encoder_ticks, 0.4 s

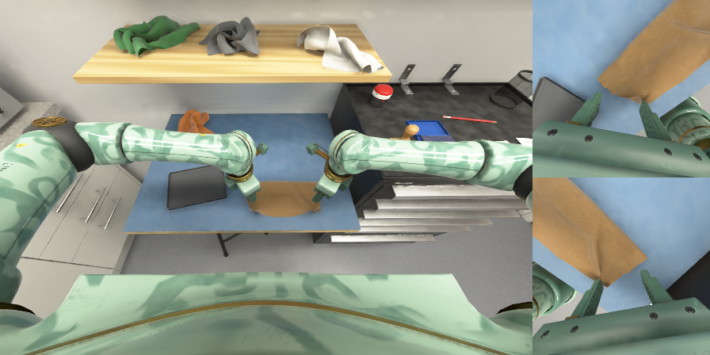R joints 74 47 -93 121 90 -94 50, 390 -174 888, 10 3 -99, 82 -56 7, 67. L joints 79 25 -99 112 93 -96 64, 389 62 888, 10 -2 -99, -82 -57 -7, 66. Torso joints 359. Base. Head 0 58. Camera 127 0 1381, 53 0 -85, 0 -100 0
2889,2578,987,3422,3070,977,2614,67,2945,2337,926,3321,3105,955,2773,66,359,0,0,2048,2047,2708

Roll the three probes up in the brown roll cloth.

2892,2560,996,3360,3110,980,2404,70,2938,2333,943,3266,3135,965,2547,69,359,0,0,2048,2047,2708
